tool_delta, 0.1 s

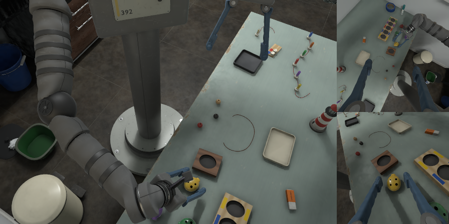R 87 835 256, 57 71 41, 59 0 -81, 66. L 181 494 493, -13 87 -48, -98 -4 20, 124. Camera 870, 1 85 53, 100 -1 0

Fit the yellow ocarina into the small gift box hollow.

R497500504500500500500 L500500500
